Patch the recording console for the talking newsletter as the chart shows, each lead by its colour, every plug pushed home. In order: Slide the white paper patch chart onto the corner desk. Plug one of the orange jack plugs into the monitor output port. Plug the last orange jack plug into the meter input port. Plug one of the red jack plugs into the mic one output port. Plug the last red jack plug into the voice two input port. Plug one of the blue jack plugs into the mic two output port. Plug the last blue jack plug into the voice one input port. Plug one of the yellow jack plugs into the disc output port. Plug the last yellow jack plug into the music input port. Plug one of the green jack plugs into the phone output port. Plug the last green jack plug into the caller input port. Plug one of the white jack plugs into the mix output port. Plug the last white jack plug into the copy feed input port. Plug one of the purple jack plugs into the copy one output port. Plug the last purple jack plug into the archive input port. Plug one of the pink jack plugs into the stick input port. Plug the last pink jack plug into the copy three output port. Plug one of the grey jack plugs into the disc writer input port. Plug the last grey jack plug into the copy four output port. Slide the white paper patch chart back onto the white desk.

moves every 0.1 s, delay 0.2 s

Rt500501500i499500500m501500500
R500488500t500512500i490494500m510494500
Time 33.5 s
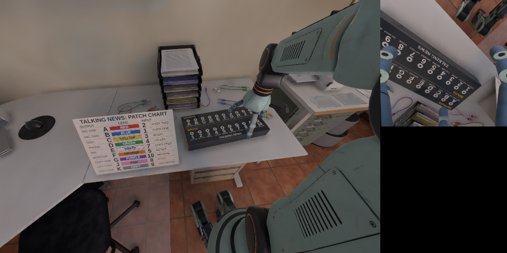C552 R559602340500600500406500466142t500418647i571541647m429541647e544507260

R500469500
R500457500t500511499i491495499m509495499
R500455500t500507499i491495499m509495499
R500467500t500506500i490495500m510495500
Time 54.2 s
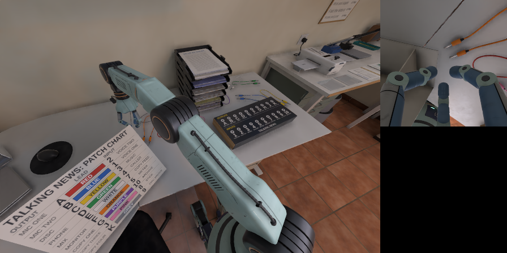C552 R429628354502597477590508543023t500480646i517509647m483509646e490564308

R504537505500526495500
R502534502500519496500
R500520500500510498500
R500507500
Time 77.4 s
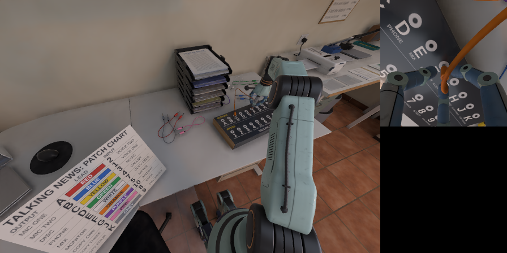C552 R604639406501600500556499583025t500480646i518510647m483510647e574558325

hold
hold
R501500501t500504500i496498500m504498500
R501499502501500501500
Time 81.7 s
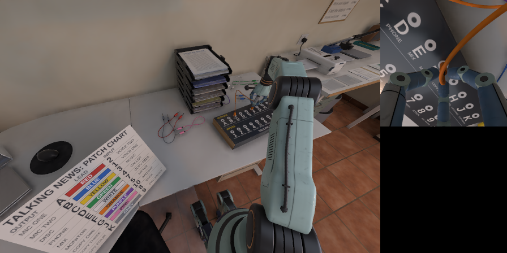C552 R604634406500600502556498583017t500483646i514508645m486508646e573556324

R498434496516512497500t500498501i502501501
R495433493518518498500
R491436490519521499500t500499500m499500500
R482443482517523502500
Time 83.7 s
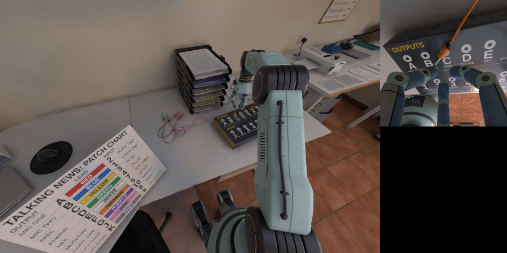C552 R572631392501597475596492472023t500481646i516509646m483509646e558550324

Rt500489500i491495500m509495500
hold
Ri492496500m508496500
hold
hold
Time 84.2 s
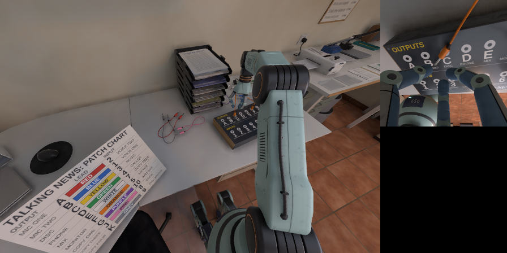C552 R572631392501597475596492472018t500470646i509505647m491505647e558550324

hold
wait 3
R503516503
R506532504500501500500
R506538502
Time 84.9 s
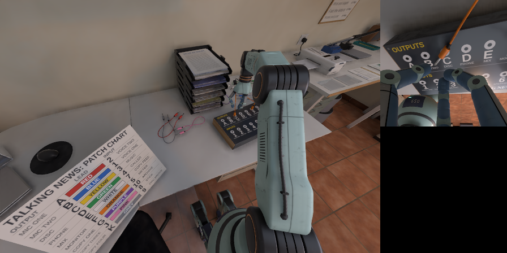C552 R573634392501597475596492472016t500470646i507504647m492504647e558551325

R503534498
R501522498500500499500
hold
R501503500t500499502
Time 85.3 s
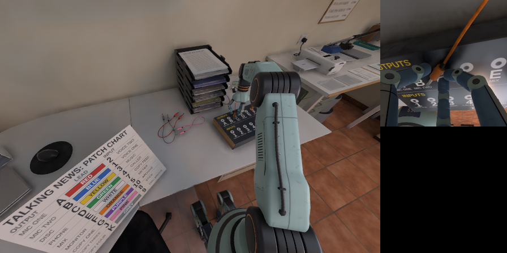C552 R574647392501597474595492471015t500471646i507504647m492504647e559556328

Rt500498502i499499499
Rt500498503
Rt500497502
hold
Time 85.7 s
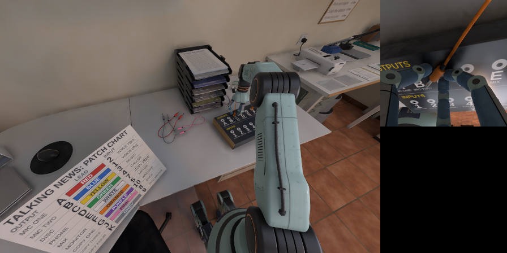C552 R574647393501597475595492471015t500471646i507504647m492504647e559556328

Rt500496501
Rt500506500i497498500m504498500
R500507500
R500509500m504498500
R502509499t500506499
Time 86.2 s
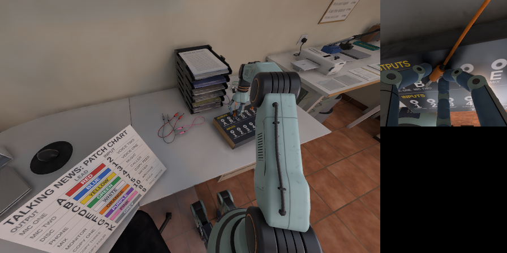C552 R574647393500597475595492471013t500472647i507503647m493504647e559556328

Rt500505500i497499499
hold
Rt500504499i493497497m508496496
Rt500510496i485493491m516492490
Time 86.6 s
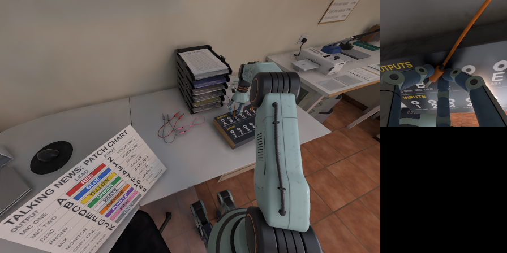C552 R574647393500597476595493471010t500475647i506503647m493503648e559556328

Rt500516493i478489484m523488483
Rt500517493i477489483m524488482
R502506499
R502501499
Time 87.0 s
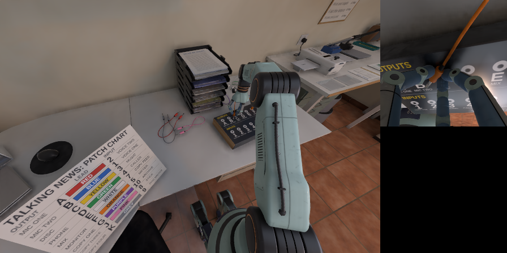C552 R574647393500597475595493471007t500477645i505501646m495501647e559556328

R502494499
R501487499
R500482499t500513495i481491487m520490486
R500483500t500510496i484492489m517492489
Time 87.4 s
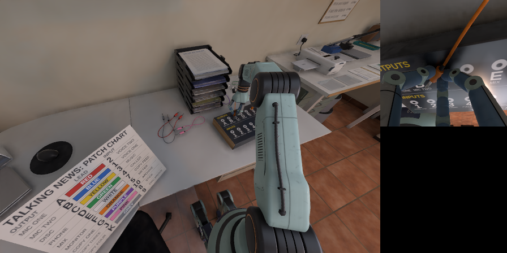C552 R574645392501597475595491471006t500478646i505501646m495501647e559555327

R500487500
R500492500
hold
hold
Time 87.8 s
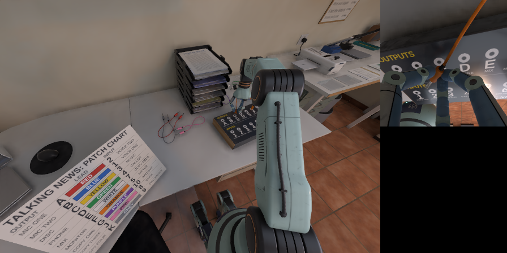C552 R574639392501597475595491471007t500477646i506501647m495501647e559553326

hold
R500498500
R504484499
R508471497500499503500
R513474495500492513500
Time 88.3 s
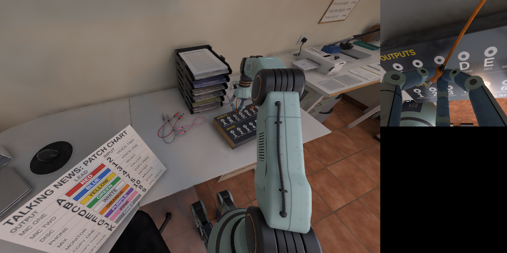C552 R574638392501597474595491471007t500477646i506501647m495501647e559552325

R518484495501485523500t500511495i482492488m518491487
R519492495504482528500t500513494i480491486m520490485
R519494494508483529500t500515493i479490484m522489483
R518496493512485528500i478489483m523489483
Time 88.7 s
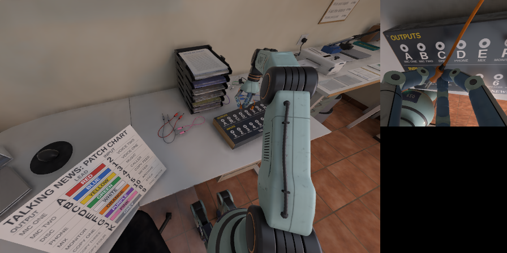C552 R580628390482595475598514486007t500477646i505501647m495501647e569552323

R517498493516486527500t500516493
R516500493521488525500
R516500494524490522500
R516500493528492519500
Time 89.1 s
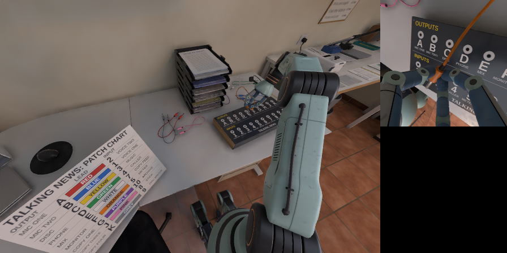C552 R587626387450585486584552515006t500478646i505501646m495501647e581552320

R516502493530495515500
R515502492532498511500
R515503492534500507500
R515504492534502502500t500513495i480491487m520490486
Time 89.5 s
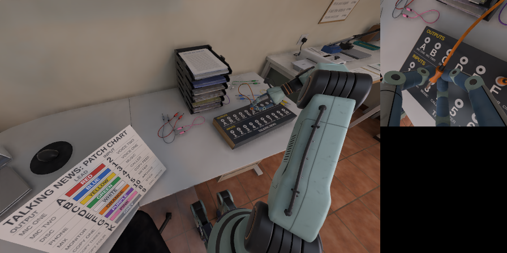C552 R593626385429570513566558548006t500478646i505501646m495501647e589547312

R515506492534505498500t500511496i482492489m518492488
R515509492533507493500t500510496i483492489m517492489
R514512492530508490500
R511520494522507490500
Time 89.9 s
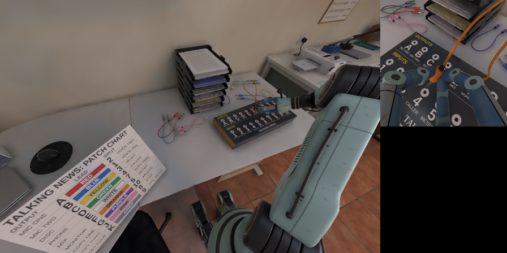C552 R600628383430553549568528567006t500477646i506501647m495501647e591541305

R507525497513505493500
R503518499506503496500
hold
hold
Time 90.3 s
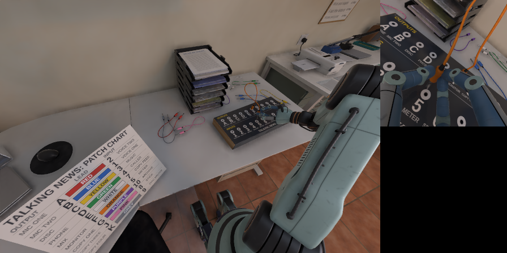C552 R604636381442544569576500565007t500477646i506501647m495501647e594543305

hold
hold
hold
hold
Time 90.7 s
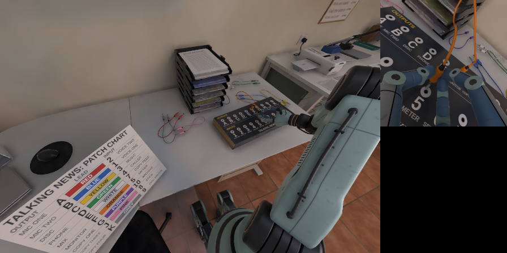C552 R604637381443544569577499564007t500477646i506501647m495501647e594542305

hold
hold
hold
R503502499t500511495i482492488m518491488
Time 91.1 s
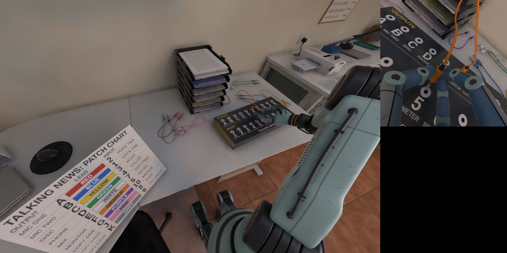C552 R604636381443544569577499564007t500477646i506501647m495501647e594542305

R505505499500500501500t500512495i482491487m519491487
R504505500i481491487
R502504500
R500505499
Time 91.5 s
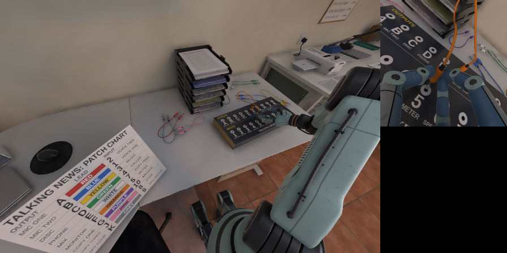C552 R606638381442544569577500564006t500477646i506501647m495501647e595544305

R500507499
R502506498
R503503497
R504501496
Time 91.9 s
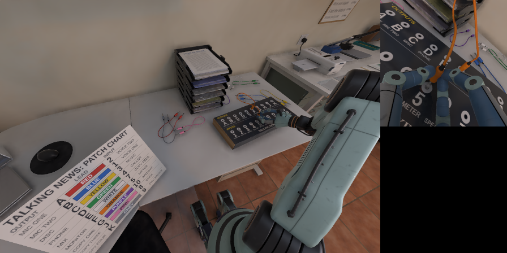C552 R606640381442543569577500564006t500477646i505501647m495501647e596545306

R504501496
R502502497
R500504499
R500506500t500512495
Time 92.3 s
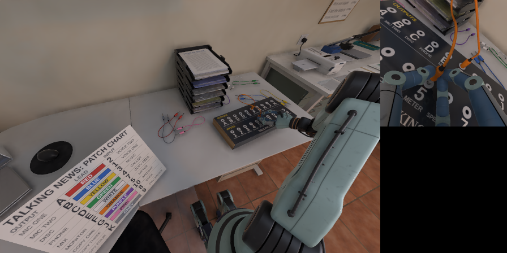C552 R607641379442543569577500564006t500478646i505501647m495501647e597546305

R500508500t500513494i480491486m520490486
Rt500515494i477489484m522489484
Rt500516492i475488481m524488481
Rt500517492i474488480m525487480
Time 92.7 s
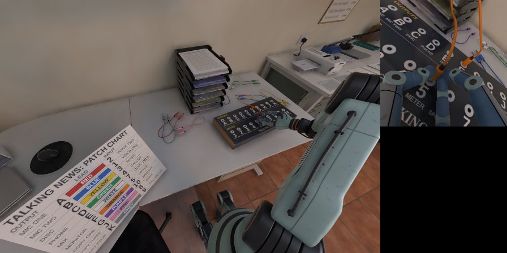C552 R608643379442543569577500564006t500478646i506501647m495501647e598547306

hold
Rt500513495i480490487m520490486
Rt500504498i493496496m507496496
Rt500499500i501500500m499500500
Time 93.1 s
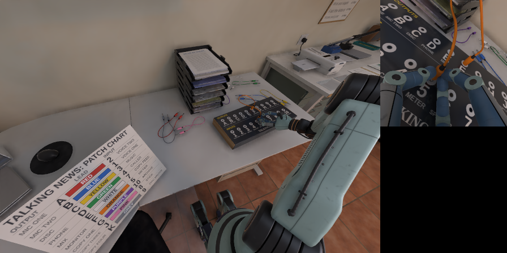C552 R608643379442543569577500564005t500479645i506501647m495501647e598547306

Rt500497500i503501500m497502500
Rt500495500i504502499m496503499
Rt500493500i512508499m488508499
Rt500493501i513510499m489508500
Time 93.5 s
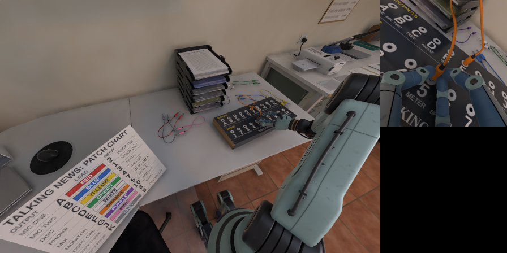C552 R608643379442543569577500564010t500476646i508502647m493502647e598547306

Rt500499501i509507500
Rt500504501i503503501
Rt500508500m498502500
Rt500508500m498502500
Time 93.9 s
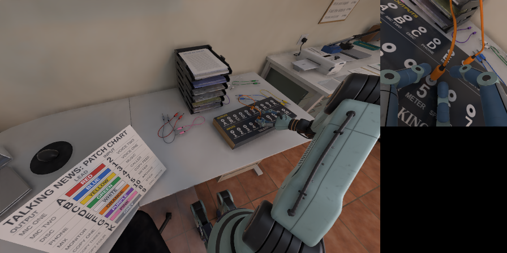C552 R607643379442544569577500564030t500471646i519511646m484509646e598547306

Rm497502501
R500500501499500499500m497502501
R499500502494500495500t500503500m496502501
R498499502489500491500
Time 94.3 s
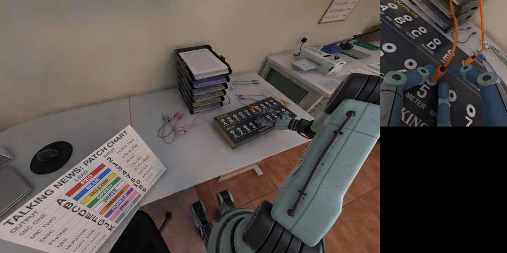C552 R607643379442544569577500564026t500477647i518510647m484510646e598547306

R498498502484500487500t500504499
R497497503480500484500m500499500
R495497503478500482500t500504499
R495497502477500480500m502499500
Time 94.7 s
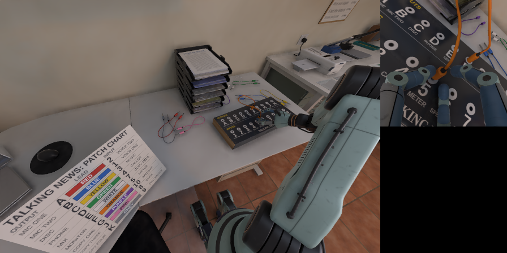C552 R607643379450564559576500565028t500478647i518510647m481511647e589539305

R495495502477499479500
R494493503476500480500t500501499
R495492503477500481500t500499500
R496493502479500481500t500498500
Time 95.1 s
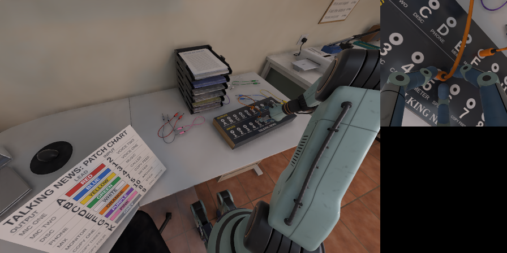C552 R605642379472590532576500565024t500482647i518510647m482510647e577533305

R496494500482500484500
R497494500486500487500
R498496500492500492500
R499498501497500497500
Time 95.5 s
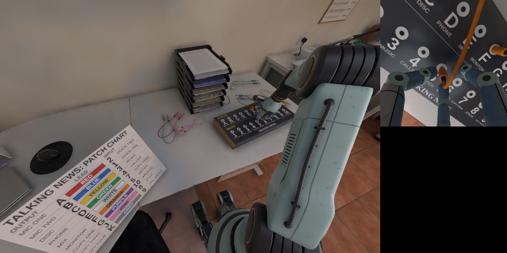C552 R604639379495600505576500565025t500480646i518510647m482510647e570534309

R500500500
hold
Rt500505500i495497500m505497500
R500499501
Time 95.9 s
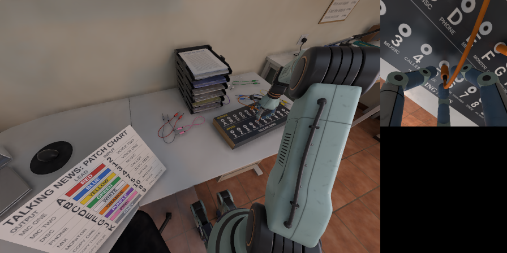C552 R604639379500600500576500565025t500480646i518510647m482510647e569535310

R500498502i495497499
Rt500505500i494497499m505497499
Ri495497500m505497500
Rt500504500
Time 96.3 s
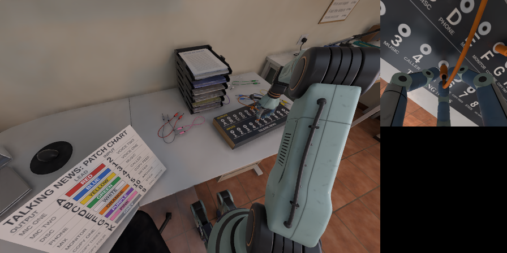C552 R604638379500600500576500565014t500485646i513507647m487507647e569535310

Rt500505500i496497500m502499500
R500501500t500503498i495497497m505497497
R500503499t500505497i492496495m508495495
R501506499
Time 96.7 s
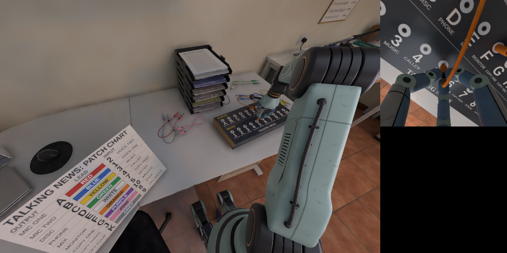C552 R604638379500600500576500565007t500489647i510506647m490506647e569535310

R501509500m507497496
R500512500i494497497
R499515500
R500514500
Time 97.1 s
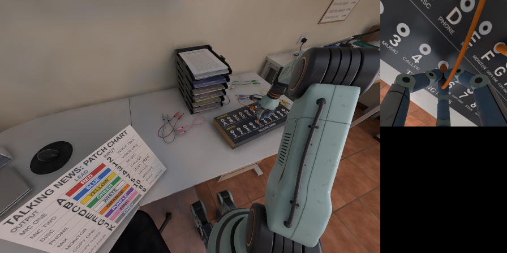C552 R604640379500600500576500565005t500489646i509505646m491505646e569535311

R500511499
hold
R500508500
hold
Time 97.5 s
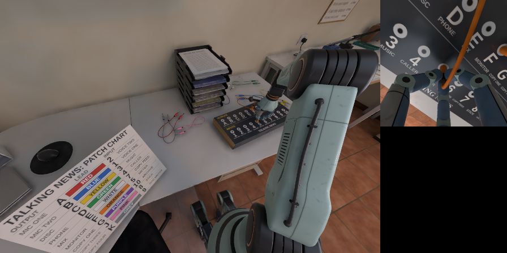C552 R604642379500600501576499565005t500490645i509505646m491505646e570536312

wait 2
Rt500502500i497498499m503498499
R500507500t500501500i499500500m501500500
R500505500t500498500i502501500m498501500
R500501500t500496500i504502500m496502500
R500488500t500492500i507504500m494503500
R500470499t500491501i508504501m493504501
R500451499t500495501i505503501m496503501
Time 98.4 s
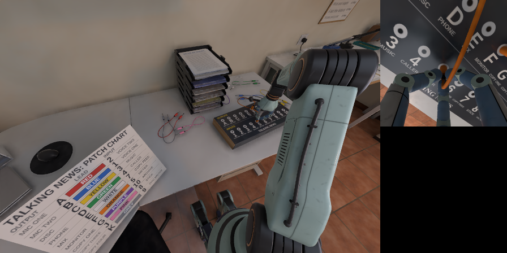C552 R604641379500600500576500565011t500487646i511506646m488507646e569535311

R500441500
R500434500500496500500
R500432500500492499500
R498433499503490497500
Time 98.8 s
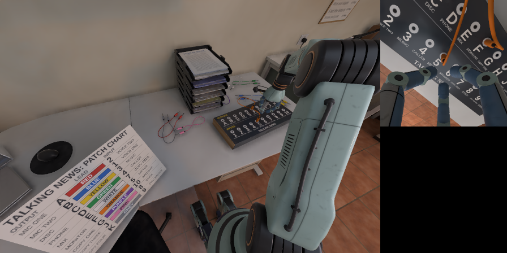C552 R604619379500600500576500565024t500480647i517510647m483510647e566528303

R494432498507488495500i499500500
R485434496510486494500
R475439495511485494500
R462450493509485494500
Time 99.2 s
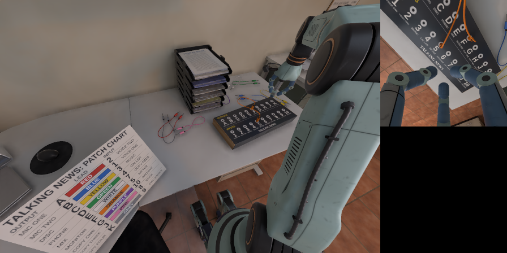C552 R602589379505599509563490577024t500480647i517510647m483510647e560519292

R450459491508485494500
R441473490506484496500
R436484489504483496500
R434495492505483496500
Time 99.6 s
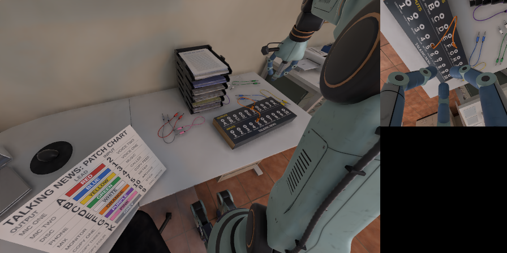C552 R584568376511596524543473586023t500480647i517510647m483510647e549511276

R432501495508482497500
R433505500511482497500
R434507506513483497500
R435510513513483498500
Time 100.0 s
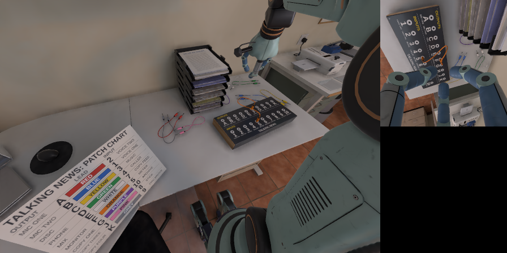C552 R554566374509593537517462591023t500480647i516510647m483510647e544507262

R436513518513483498500
R439516522513483497500
R439518526514483497500
R442519530511485497500
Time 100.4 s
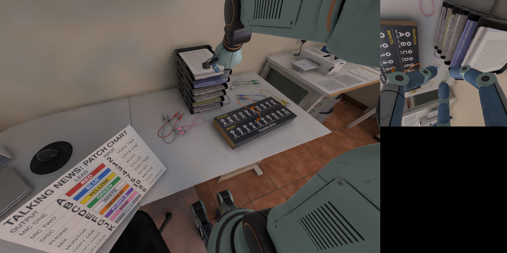C552 R525570380502583556492445583023t500480647i516510647m483510647e544507262

R443522532507486495500
R445527534502486493500
R447531533496486491500
R452538531489486488500
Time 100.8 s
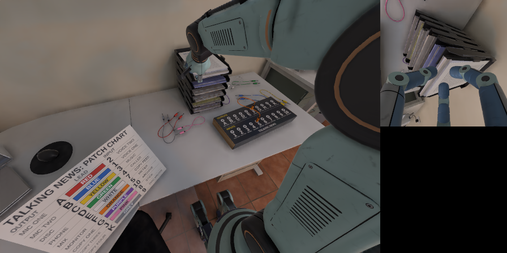C552 R499578393495575565469436571023t500480647i516510647m483510647e537512277

R458546528485487485500
R465555523482487485500
R473559517482487486500
R483564512482487486500
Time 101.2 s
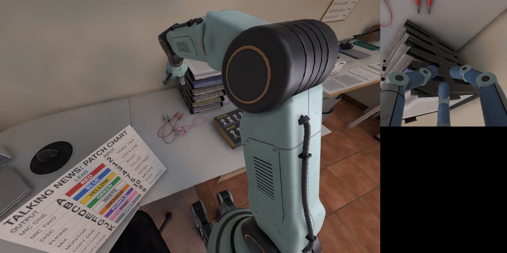C552 R480596405499587550444458572023t500480647i516510647m483510647e521531302

R491566507483488487500
R496567504486489490500
R499563502490491493500
R500552501495494495500
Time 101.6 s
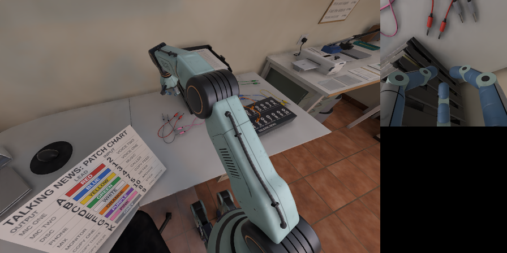C552 R473625409511596525425491566023t500480647i516510647m483510647e510560319

R500540500499496498500
R500520500
R501506500500499500500
hold
